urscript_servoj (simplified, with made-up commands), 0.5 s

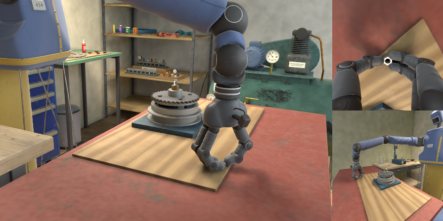R joints 96 31 -127 48 -67 25 -105, 989 -512 11, 0 -1 -100, -81 -58 0, 10, tips 0 -20 159, 15 12 160, -15 14 160. Torso joints 717. Camera 1045 -1259 374, -25 92 -29, 96 27 3
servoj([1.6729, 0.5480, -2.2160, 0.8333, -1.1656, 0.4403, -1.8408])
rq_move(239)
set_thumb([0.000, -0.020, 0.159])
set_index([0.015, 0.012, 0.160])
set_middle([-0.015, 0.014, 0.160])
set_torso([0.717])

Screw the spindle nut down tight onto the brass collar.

servoj([1.7105, 0.5534, -2.2294, 0.8576, -1.1832, 0.4535, -1.8932])
rq_move(255)
set_thumb([0.000, -0.016, 0.157])
set_index([0.015, 0.009, 0.160])
set_middle([-0.015, 0.012, 0.159])
